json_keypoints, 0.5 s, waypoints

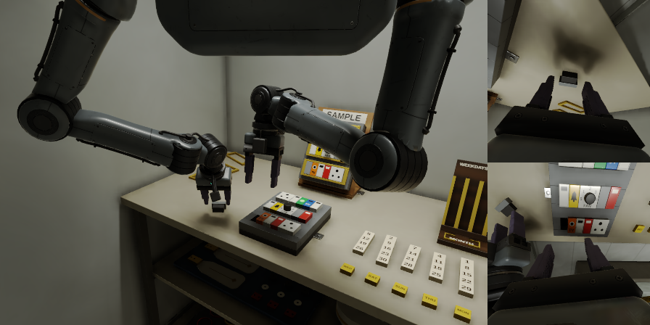R 218 25 157, -17 6 -98, -28 -96 -1, 60. L 295 159 56, 46 2 -89, -5 100 0, 55. Base. Camera -560 -12 500, 93 10 -35, 10 -99 -1
{"right": {"points": [237.8, 17.6, 275.5, 229.1, 62.7, 157.7, 206.4, -13.7, 157.1]}, "left": {"points": [239.8, 156.7, 163.1, 293.1, 196.6, 56.4, 296.7, 122.0, 56.5]}, "base": [0.0, 0.0, 0.000]}

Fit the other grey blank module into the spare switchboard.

{"right": {"points": [234.8, -1.9, 314.3, 263.3, 44.7, 200.2, 187.0, 21.9, 199.7]}, "left": {"points": [240.4, 157.5, 155.9, 294.0, 197.7, 49.5, 297.6, 123.1, 49.4]}, "base": [-0.1, -0.1, 0.000]}
